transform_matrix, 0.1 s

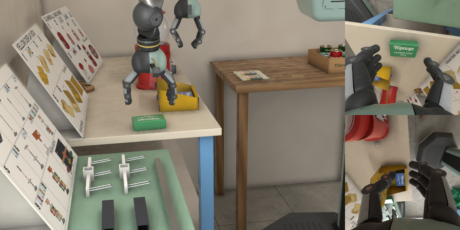R 480 -132 178, 3 1 -100, -99 -12 -3, 29, tips 0 -24 145, 23 23 146, 0 23 147, -23 23 146. L 581 245 94, 4 -22 -97, 98 22 0, 98, tips 0 59 145, 23 -57 146, 0 -57 146, -23 -57 147. Base. Camera 456 1525 460, 5 -95 -31, -100 -4 -3
right matrix: 0.117 -0.993 0.027 0.480 -0.993 -0.117 0.011 -0.132 -0.008 -0.028 -1.000 0.178; gripper: 0.029; thumb: 0.000 -0.024 0.145; index: 0.023 0.023 0.146; middle: 0.000 0.023 0.147; ring: -0.023 0.023 0.146
left matrix: -0.211 0.977 0.044 0.581 0.952 0.215 -0.218 0.245 -0.223 -0.004 -0.975 0.094; gripper: 0.098; thumb: 0.000 0.059 0.145; index: 0.023 -0.057 0.146; middle: 0.000 -0.057 0.146; ring: -0.023 -0.057 0.147
base: 0.000 0.000 0.000

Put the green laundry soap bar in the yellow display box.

right matrix: 0.117 -0.993 0.027 0.480 -0.993 -0.117 0.012 -0.132 -0.009 -0.028 -1.000 0.178; gripper: 0.030; middle: 0.000 0.022 0.146
left matrix: -0.211 0.977 0.044 0.582 0.952 0.215 -0.219 0.241 -0.223 -0.004 -0.975 0.079; gripper: 0.102; thumb: 0.000 0.062 0.145; index: 0.023 -0.060 0.146; middle: 0.000 -0.060 0.146; ring: -0.023 -0.060 0.147
